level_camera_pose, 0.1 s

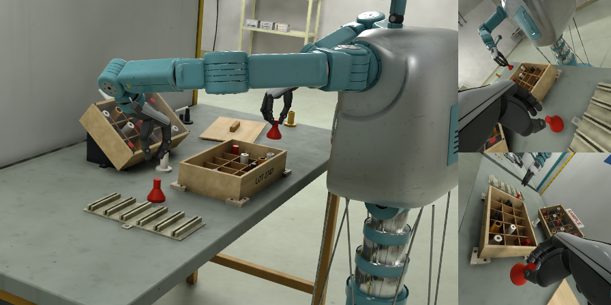R 184 488 1901, 0 100 1, -95 0 -30, 11, tips 15 34 125, 24 60 125, 7 60 125. L -147 496 1505, 0 100 0, -74 0 -67, 15, tips 15 -31 125, 23 -62 125, 7 -62 125. Base. Camera 628, 2 30 95, 100 -8 0
R546622725500600501405500470011t500500500i500500500m500500500 L463624626500600500426500433015t500500500i500500500m500500500 B500500500

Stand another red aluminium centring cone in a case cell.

R539621714500600500405500470000t502510497i499495498m500497498 L463624626500600500426500433016i500500499
